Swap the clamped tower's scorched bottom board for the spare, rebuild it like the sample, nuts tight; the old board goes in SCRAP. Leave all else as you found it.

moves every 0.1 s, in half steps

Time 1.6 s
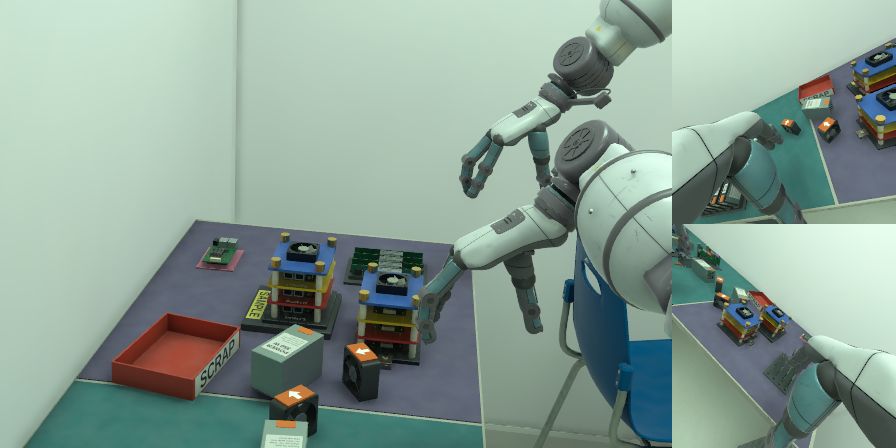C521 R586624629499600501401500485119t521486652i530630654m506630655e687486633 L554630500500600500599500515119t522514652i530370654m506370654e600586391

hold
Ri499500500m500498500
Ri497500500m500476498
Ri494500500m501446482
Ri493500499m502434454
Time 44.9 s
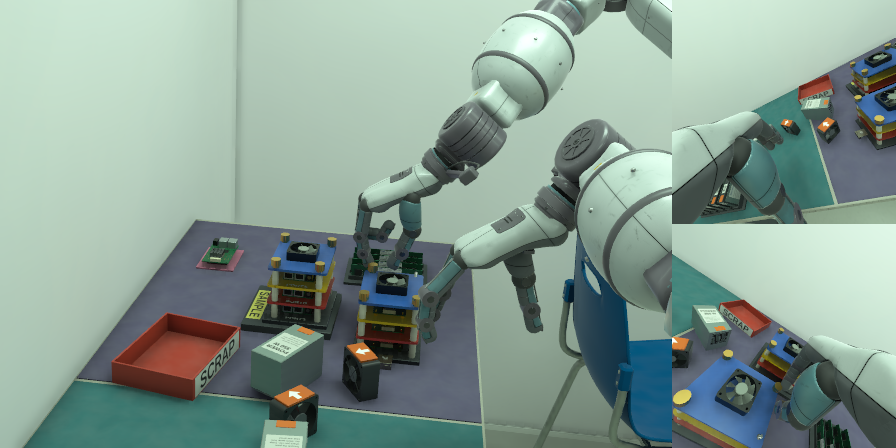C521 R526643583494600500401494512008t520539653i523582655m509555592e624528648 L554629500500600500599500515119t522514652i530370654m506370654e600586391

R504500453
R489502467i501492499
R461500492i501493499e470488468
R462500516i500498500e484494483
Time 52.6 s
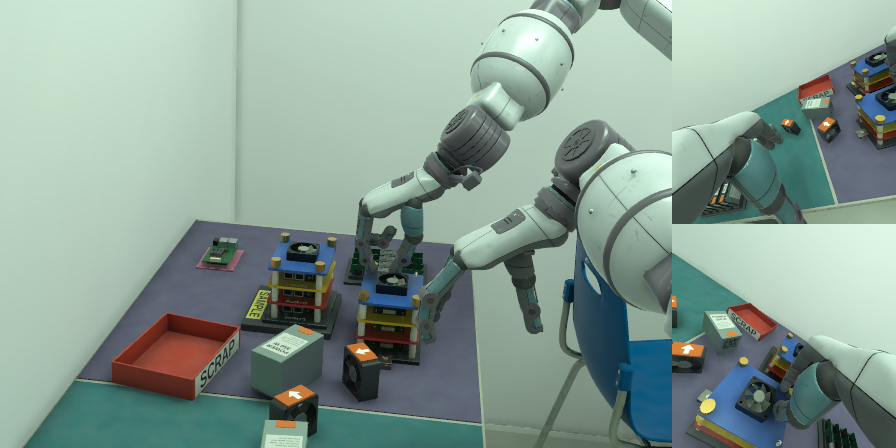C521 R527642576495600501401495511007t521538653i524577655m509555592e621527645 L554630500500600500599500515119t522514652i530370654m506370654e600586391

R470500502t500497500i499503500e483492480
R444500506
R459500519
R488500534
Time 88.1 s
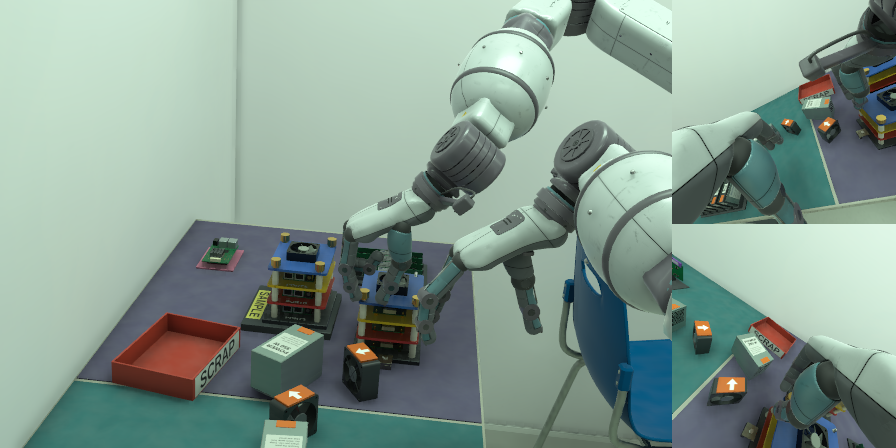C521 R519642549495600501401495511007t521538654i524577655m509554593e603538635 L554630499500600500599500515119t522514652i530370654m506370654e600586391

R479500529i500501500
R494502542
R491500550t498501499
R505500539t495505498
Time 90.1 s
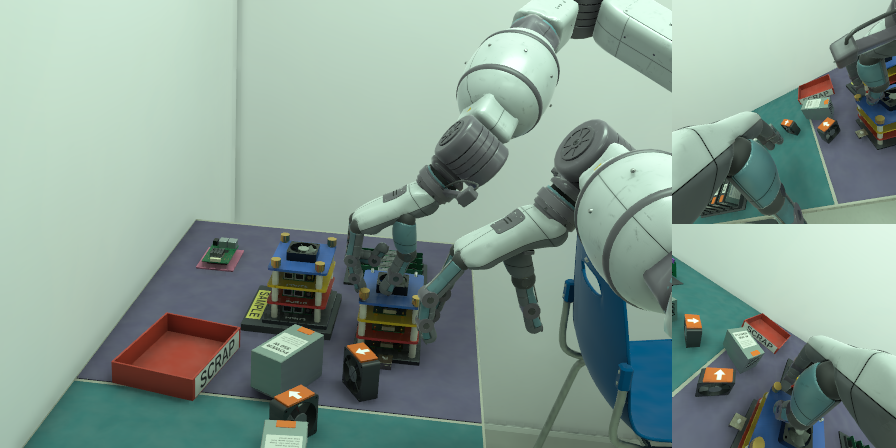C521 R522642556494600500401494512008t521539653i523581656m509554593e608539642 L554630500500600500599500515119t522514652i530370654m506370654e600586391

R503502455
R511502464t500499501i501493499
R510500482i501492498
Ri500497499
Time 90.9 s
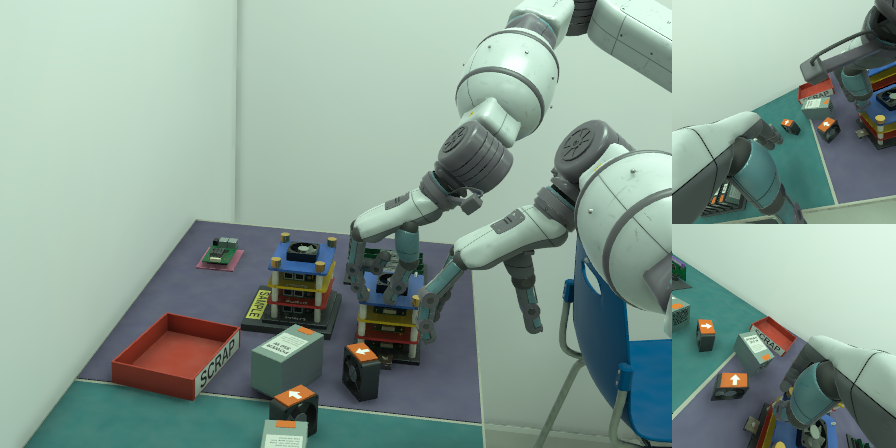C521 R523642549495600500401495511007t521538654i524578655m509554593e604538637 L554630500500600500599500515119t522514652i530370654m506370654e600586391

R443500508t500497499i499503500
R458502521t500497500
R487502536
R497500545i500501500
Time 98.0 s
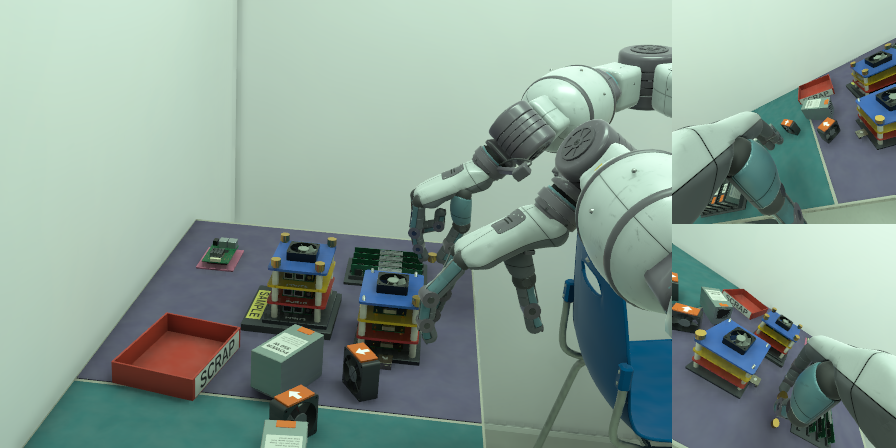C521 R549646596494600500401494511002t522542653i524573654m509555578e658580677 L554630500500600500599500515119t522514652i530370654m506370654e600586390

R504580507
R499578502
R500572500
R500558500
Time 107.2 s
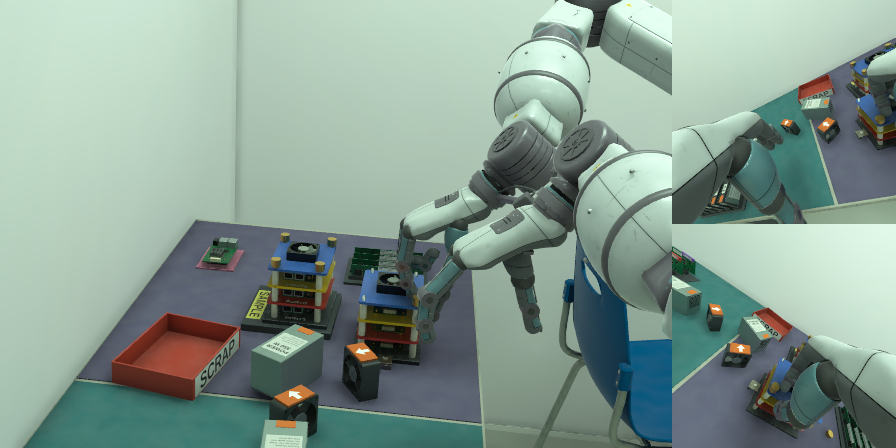C521 R542643556495600500401495512006t520539653i524577654m509554592e615545650 L554630500500600500599500515119t522514652i530370654m506370654e600586391

R501498463t501500500
R499500456t501499500i500498500e466490467
R501502456i501493499
R478502477i501490499
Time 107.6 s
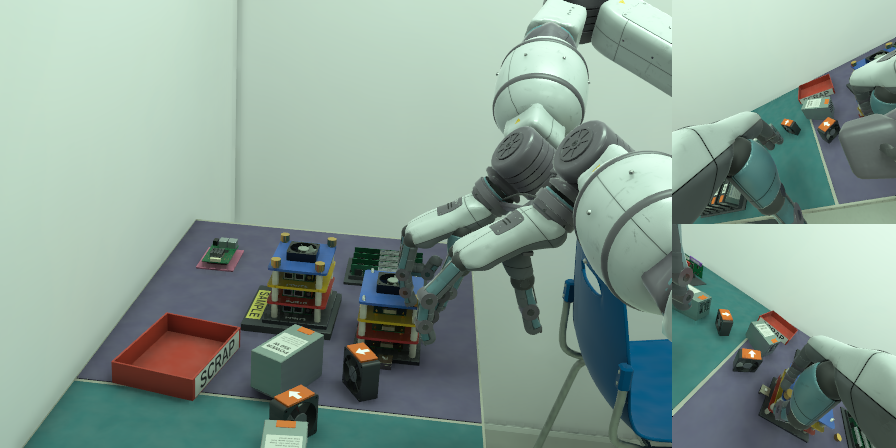C521 R542643547495600501401495511008t521538653i523579655m509554592e609542644 L553630499500600500599500515119t522514652i530370654m506370654e600586391

R458498500i501492499
R472500523i500499500
R490502539i500502500
R493500546
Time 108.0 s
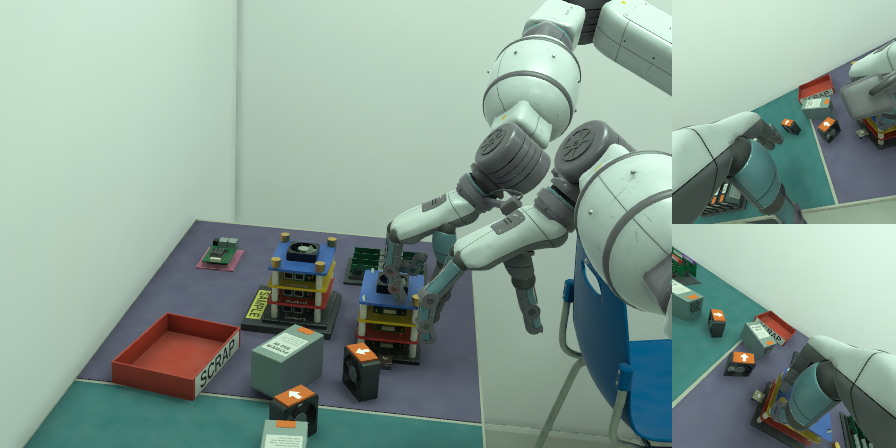C521 R537643551495600501401495511010t524535654i524576655m509554592e610543645 L554630499500600500599500515119t522514652i530370654m506370654e600586391

R498498543t497504499
R530498519t498508498
R552502493
R531500474t500501500
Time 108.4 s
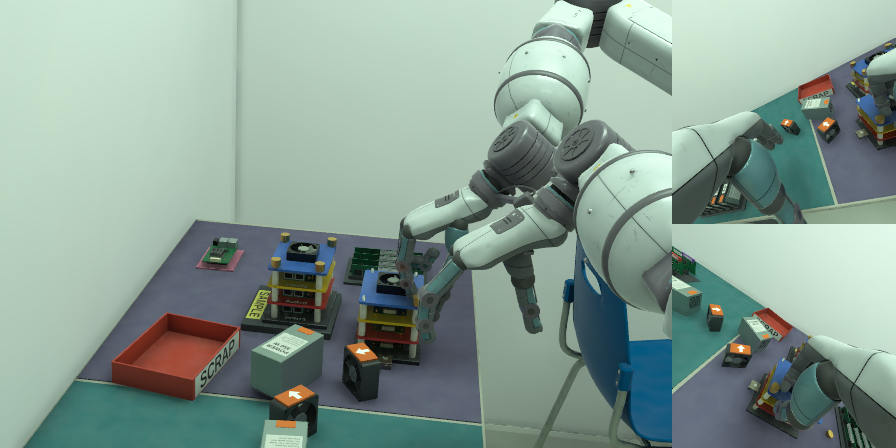C521 R542643556495600500401495512006t521539653i524577655m509554592e615545651 L554630500500600500599500515119t522514652i530370654m506370654e600586391

R501498463t500499501
R499500456
R509502457i501493499
R512502474i501490498
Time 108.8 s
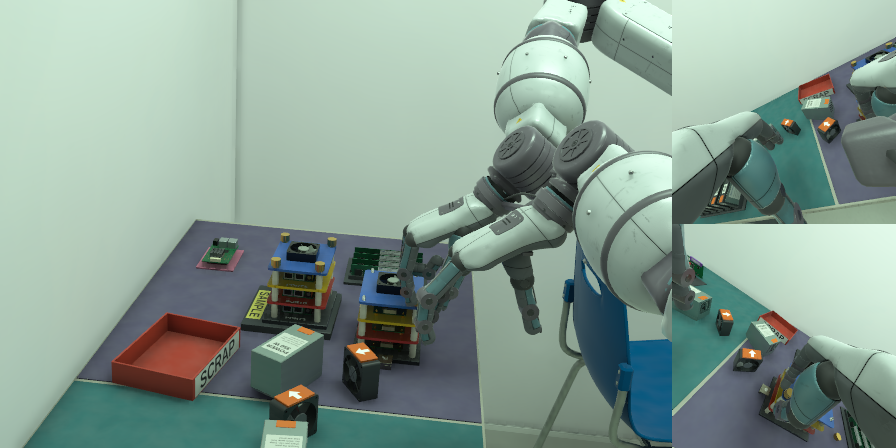C521 R543643547495600501401495511008t521538654i523580655m509554592e609542644 L553630499500600500599500515119t522514652i530370654m506370654e600586391

Ri501491498
R502498501i500499500
hold
Ri499503501
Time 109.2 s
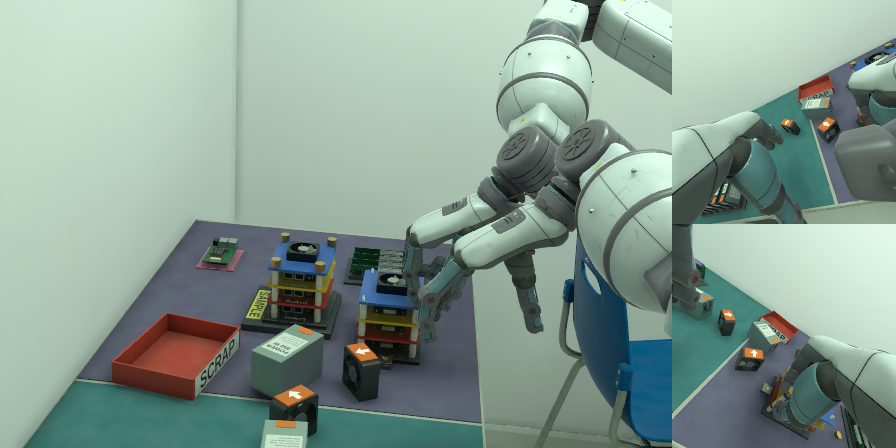C521 R544642547495600501401495512007t521538654i524576655m509554592e609541643 L554630500500600500599500515119t522514652i530370654m506370654e600586391

hold
R498500499i500501500
R498500499
hold
hold
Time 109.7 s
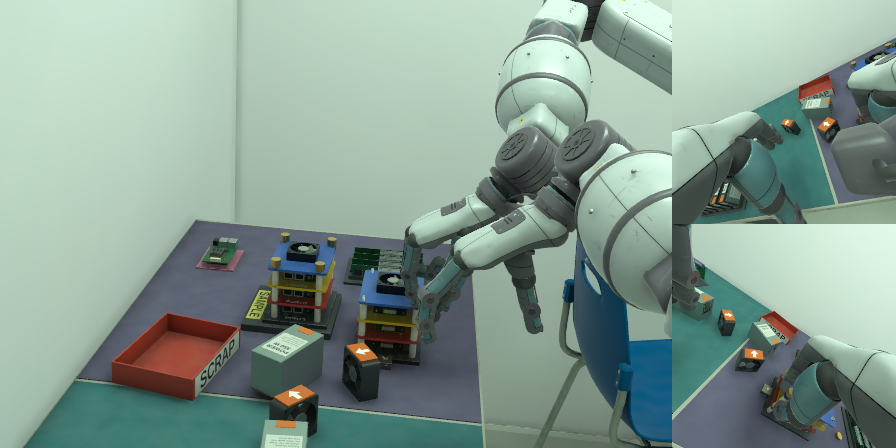C521 R543642547495600501401495511007t521538654i523578655m509554592e609541643 L554630500500600500599500515119t522514652i530370654m506370654e600586391

R472500502
R450500508
R463502520
R490502534
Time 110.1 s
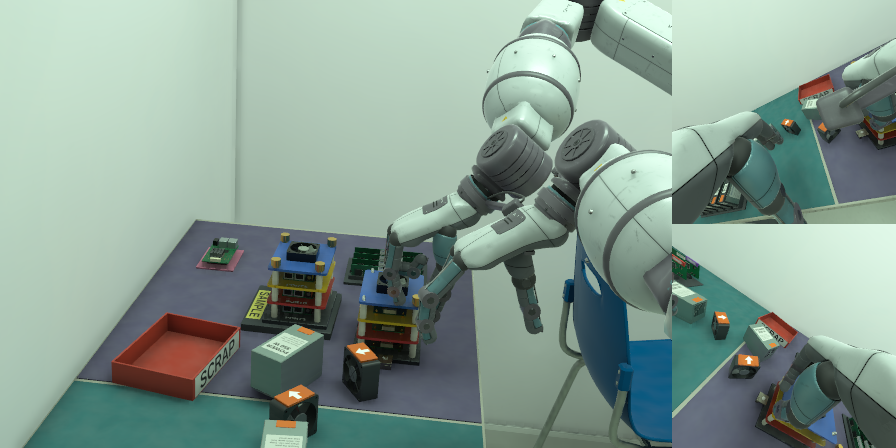C521 R536643549495600501401495511007t522538654i523578655m509554592e608541643 L554630499500600500599500515119t522514652i530370654m506370654e600586391

R497500545
R494500548t496502499e532522539
R521500527t495507498
R552502499t498507498
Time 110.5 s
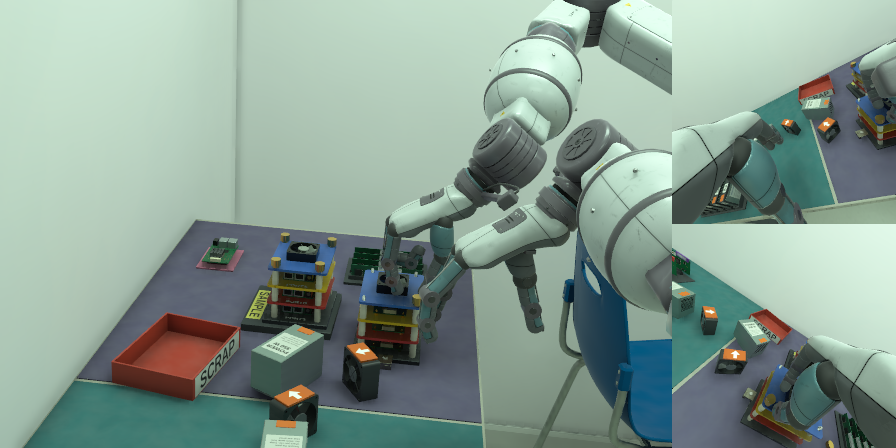C521 R538642557495600500401495512008t521537654i523578655m509554592e615545650 L554630500500600500599500515119t522514652i530370654m506370654e600586391

R539500474t500502500
R505498464t501500500
R496500457
R503500455i501493499
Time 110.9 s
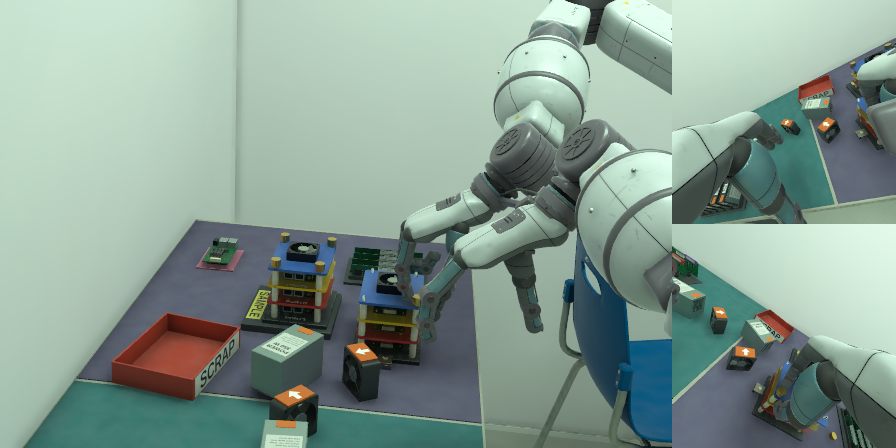C521 R542642551494600501401494512010t521539653i522585656m509554592e611543646 L554630500500600500599500515119t522514652i530370654m506370654e600586391

R483500472i501491498
R457498496i501493498
R467500521i500499499
R489502536i500502500
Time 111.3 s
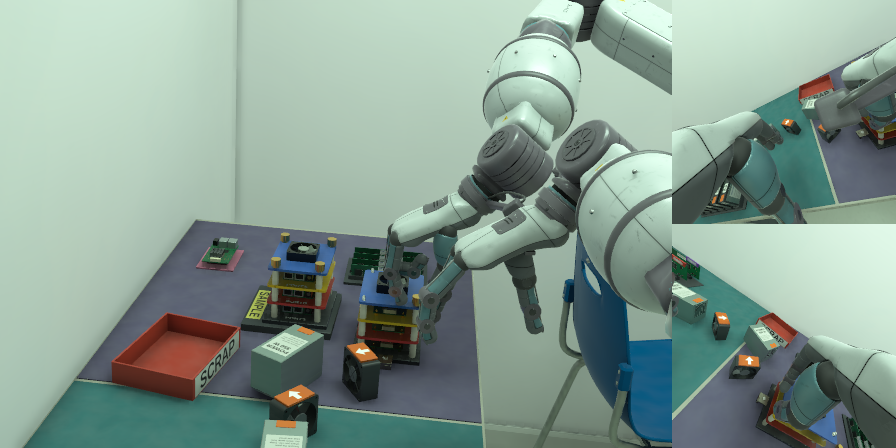C521 R536642548495600501401495512005t521539653i524575654m509554592e608542643 L554630499500600500599500515119t522514652i530370654m506370654e600586390

R495500544
R495500546
R521500527t496507499
R552500499t499507499i500500501
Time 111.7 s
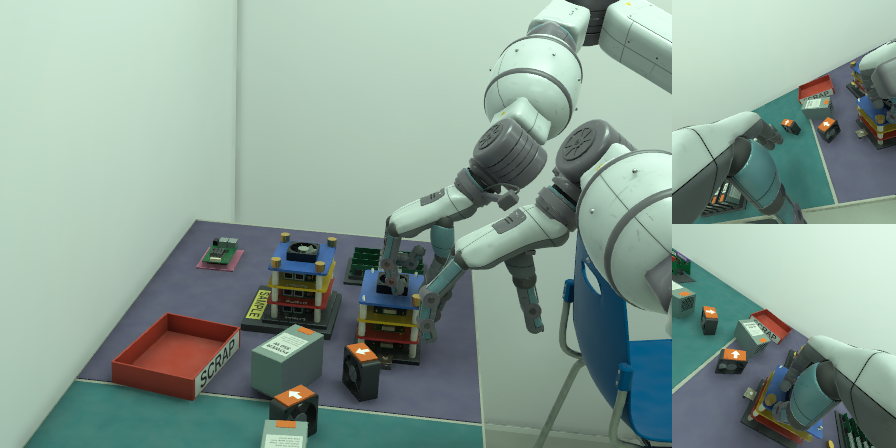C521 R536642556495600501401494512009t521536654i524578654m509554592e614544649 L554630500500600500599500515119t522514652i530370654m506370654e600586391

R537500475t500501500
R505498464
R496500457e466490467
R502502457i501493498
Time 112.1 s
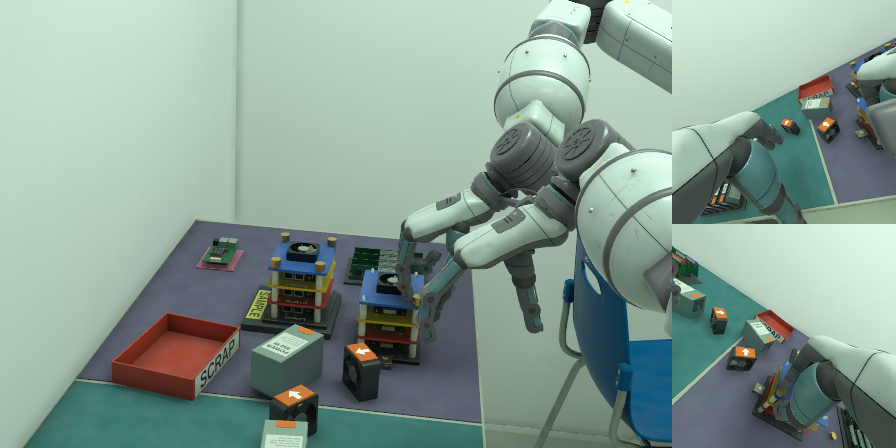C521 R542642551494600501401494512010t521539653i522585656m509554592e611543646 L554630500500600500599500515119t522514652i530370654m506370654e600586391

R483502474i501491498
R457498496i501493498
R467498519i500499500
R489500536i500501500
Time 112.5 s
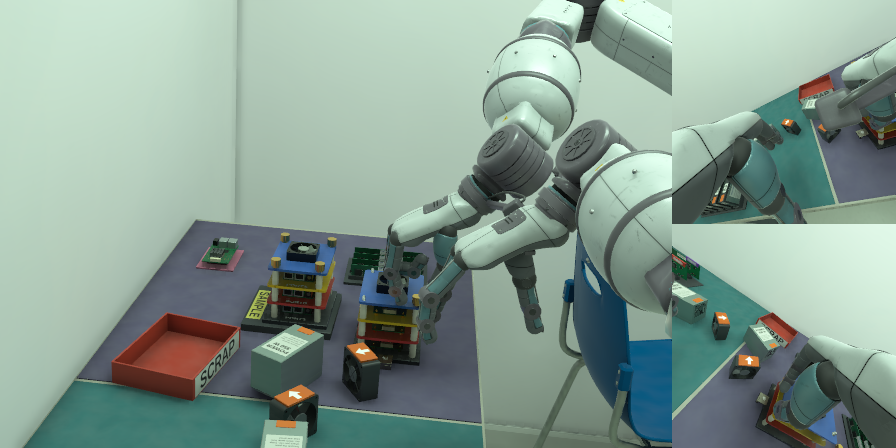C521 R536642548495600501401495512006t521539653i524576654m509554592e608542643 L554630499500600500599500515119t522514652i530370654m506370654e600586390

R495500544
R495502546
R521502527t496507498i500501500
R551502498t499506498
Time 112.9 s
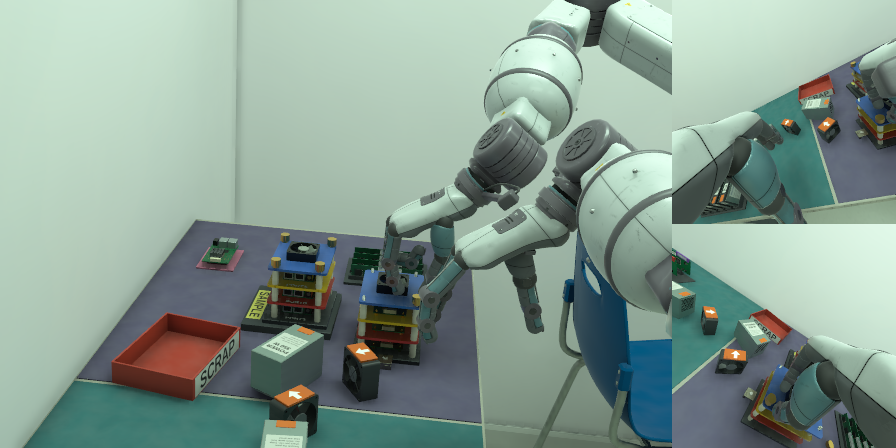C521 R538642556495600500401495511008t521537653i524577654m509554592e615545650 L554630500500600500599500515119t522514652i530370654m506370654e600586391

R537500475t500501500
R505498464
R498500458i500498500
R503502455
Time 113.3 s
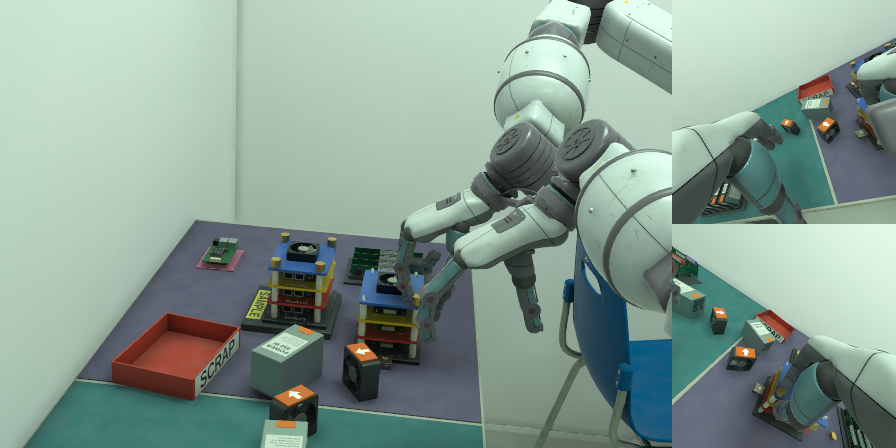C521 R542642551494600501401494512011t521538653i522585656m509554592e611542646 L554630500500600500599500515119t522514652i530370654m506370654e600586391

R483500474i501491499
R457498498i501492499
R465498521i500499500
R489502536
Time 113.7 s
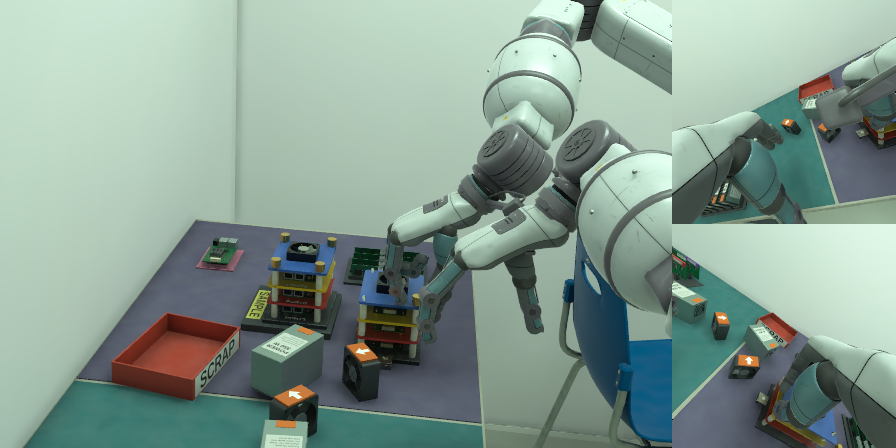C521 R536642549495600501401495512006t521538654i524575655m509554592e608541643 L554630499500600500599500515119t522514652i530370654m506370654e600586390

R495500544i500502500e532522539
R495500546
R522500525t496508498i500501500
R551500496
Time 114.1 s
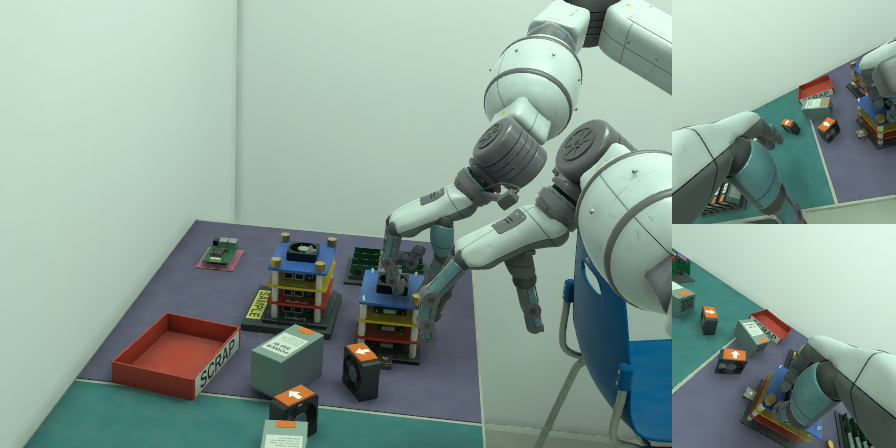C521 R538642556495600500401495512008t521538654i524577655m509554592e615545650 L554630500500600500599500515119t522514652i530370654m506370654e600586391

R537500475t500501499
R504498466t501499500
R498500458
R507502454i501494499
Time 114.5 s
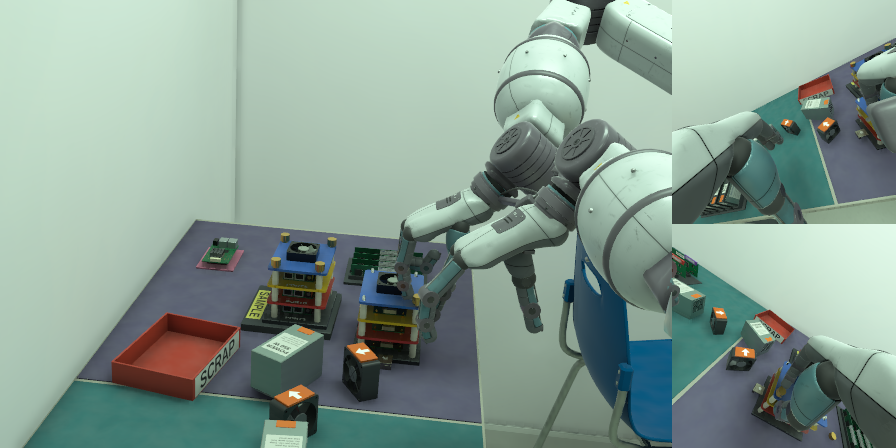C521 R542642551494600501401494512010t521539653i522585656m509554592e611543646 L554630500500600500599500515119t522514652i530370654m506370654e600586391

R511502470i501491498
Ri501492498
Ri500499499
Ri500501500
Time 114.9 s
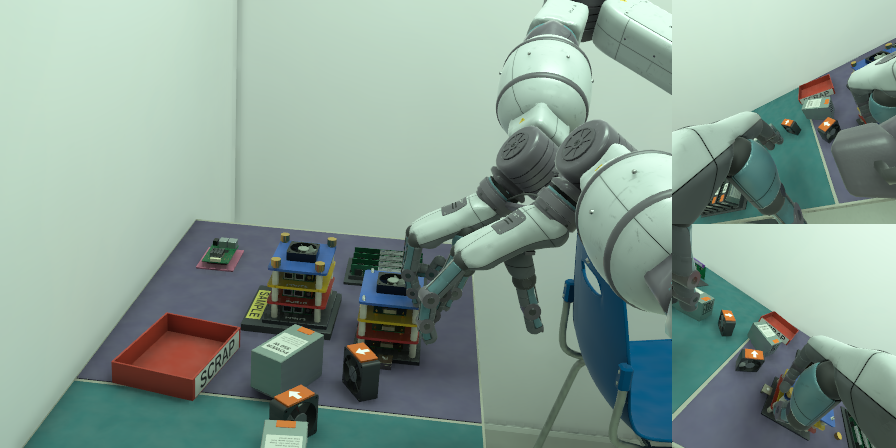C521 R543642547494600501401494511006t521538653i524576654m509554592e609542643 L554630499500600500599500515119t522514652i530370654m506370654e600586390

Ri500502501
hold
R485500500
R460500503
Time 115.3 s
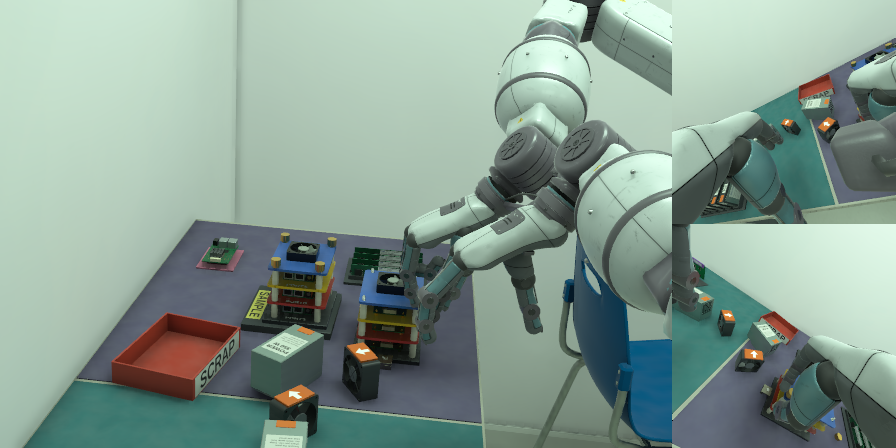C521 R542642547495600501401494511007t521538653i524578655m509554592e609542643 L554630500500600500599500515119t522514652i530370654m506370654e600586391

R455502512
R477502527
R494502540
R494500548
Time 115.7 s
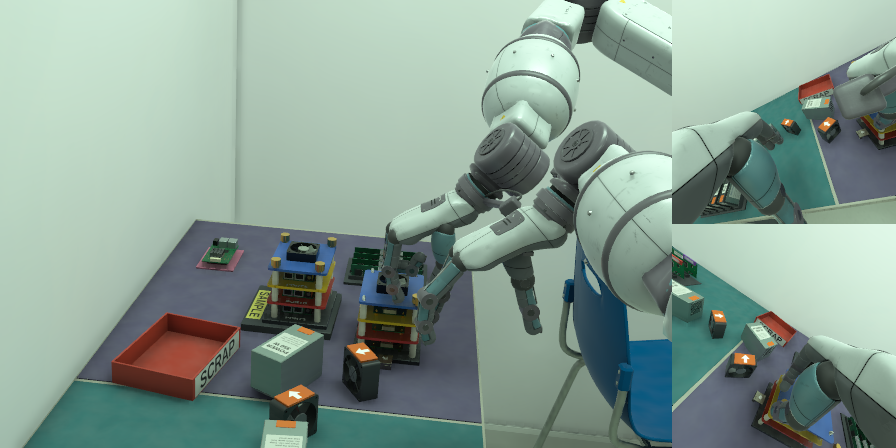C521 R536642551495600501401495511012t525534654i524578655m509554592e610543645 L554630499500600500599500515119t522514652i530370654m506370654e600586390

R507500540t496505499
R540500514t496509499
R548502485t499504500
R518500468t500501500
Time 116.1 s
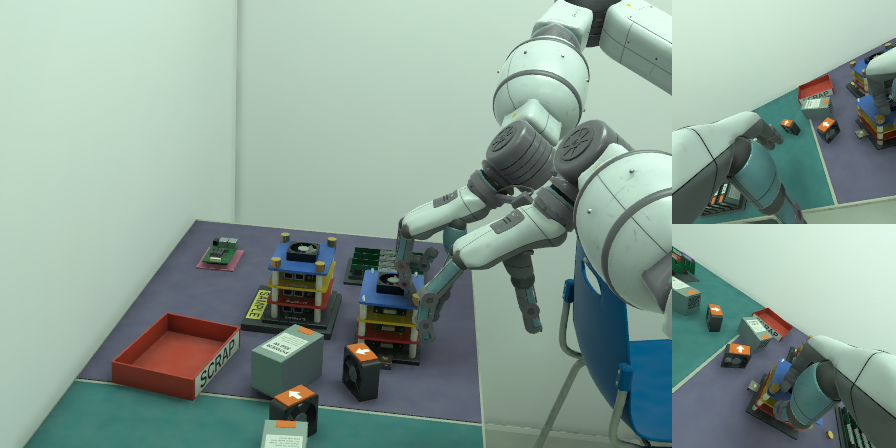C521 R542643555494600500401494512006t520539653i524578655m509554592e615544650 L554630500500600500599500515119t522514652i530370654m506370654e600586391

R497498460t501499500
R503500455e467492469
R496500463i501492498e473494473
R469500486i501491498
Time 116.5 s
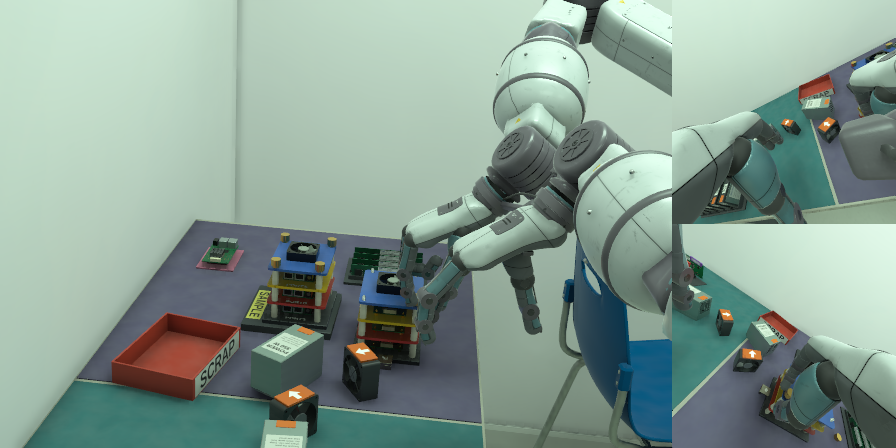C521 R542643547495600501401495512008t521539653i524579655m509554592e609542643 L553630499500600500599500515119t522514652i530370654m506370654e600586391

R457498510i500497499
R479502527i500501500
R494502540
R492500548
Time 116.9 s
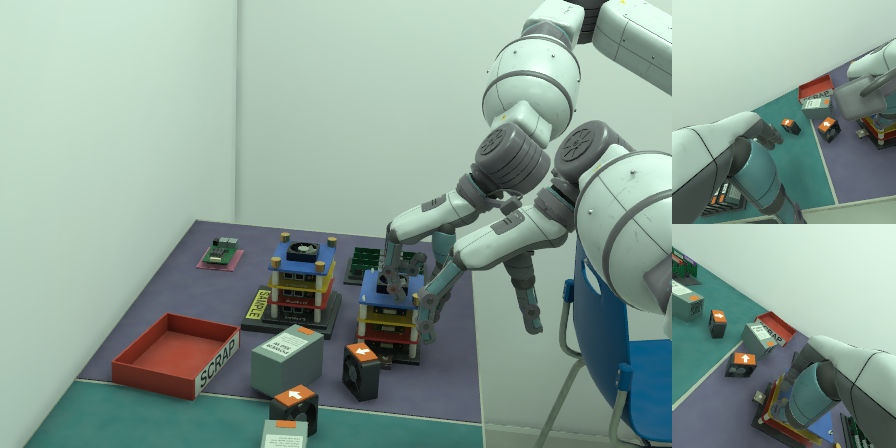C521 R537642550495600501401495511008t525537654i524577654m509554592e610543645 L554630499500600500599500515119t522514652i530370654m506370654e600586390

R505500539t495505499
R540500514t496509498
R550502486t499504499
R520500468t501500500
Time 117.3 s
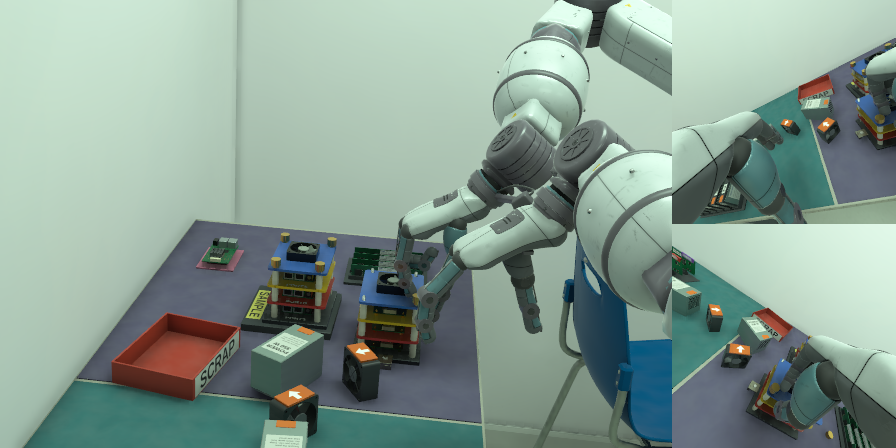C521 R542642555494600500401494512006t520539653i524578654m509554592e615545650 L554630500500600500599500515119t522514652i530370654m506370654e600586391

R497498462t501499500
R502500452
R495502461i501492499
R467502484i501490499
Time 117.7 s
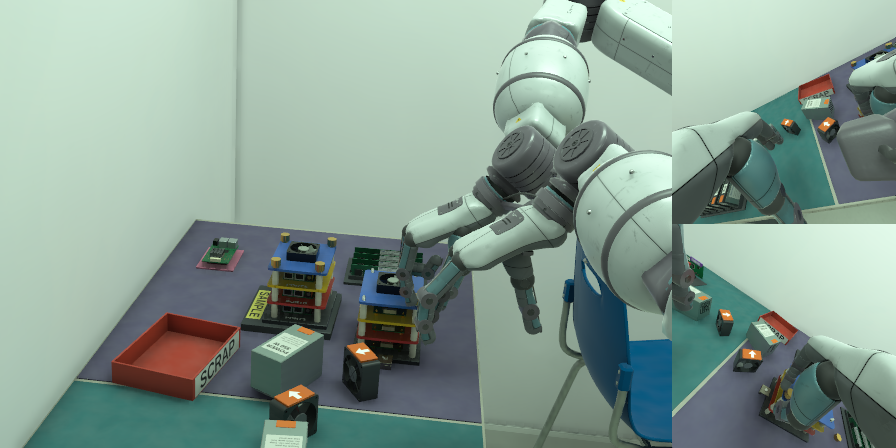C521 R542643547495600501401494512008t521539653i523579655m509554592e608541643 L553630499500600500599500515119t522514652i530370654m506370654e600586391

R457498510i500497500
R479500529i500501500
R494500542
R492500548
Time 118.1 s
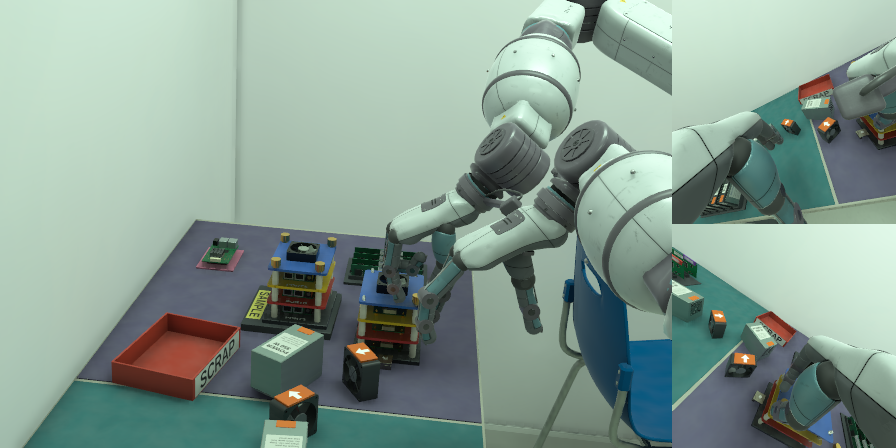C521 R536642551495600501401495511011t525534654i524577655m509554592e610542645 L554630499500600500599500515119t522514652i530370654m506370654e600586391

R506500537t496505499e531520536
R542500513t498508499
R550502486t500503500
R518498468
